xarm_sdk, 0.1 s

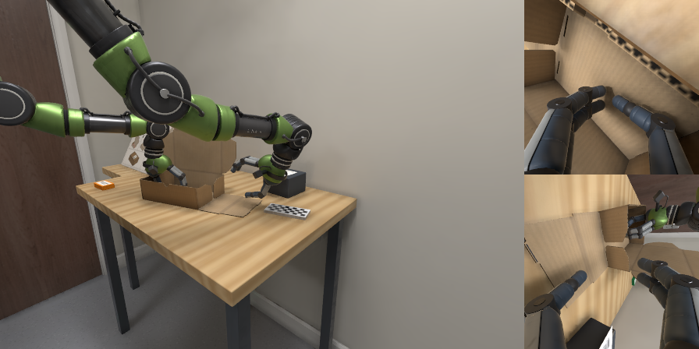R 567 -342 86, 11 88 -46, 3 46 89, 71, tips 0 -44 146, 12 44 147, -12 44 147. L 555 -86 19, 24 -44 -87, -41 76 -50, 8, tips 0 10 142, 12 -16 147, -12 -16 147. Base. Camera -103 -700 325, 88 39 -28, 40 -92 0
right.set_servo_cartesian([566.8, -341.9, 85.7, 117.2, 1.7, 173.6])
right.set_gripper_position(480)
right.move_thumb(0.0, -44.4, 145.8)
right.move_index(11.5, 44.0, 146.6)
right.move_middle(-11.5, 43.8, 146.9)
left.set_servo_cartesian([554.7, -85.6, 19.1, -149.9, 0.2, -151.8])
left.set_gripper_position(57)
left.move_thumb(0.0, 9.6, 141.8)
left.move_index(11.5, -15.9, 146.5)
left.move_middle(-11.5, -15.9, 146.5)
base.move(0.0, 0.0, 0.0)

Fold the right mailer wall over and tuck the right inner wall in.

right.set_servo_cartesian([567.7, -382.8, 64.6, 117.1, -0.2, 170.6])
right.set_gripper_position(491)
right.move_thumb(0.0, -45.0, 145.9)
right.move_index(11.5, 44.6, 146.8)
right.move_middle(-11.5, 44.5, 146.9)
left.set_servo_cartesian([551.1, -81.0, 2.7, -150.8, 0.0, -151.7])
left.set_gripper_position(327)
left.move_thumb(0.0, 49.0, 148.9)
left.move_index(11.5, -16.0, 146.8)
left.move_middle(-11.5, -15.8, 146.8)
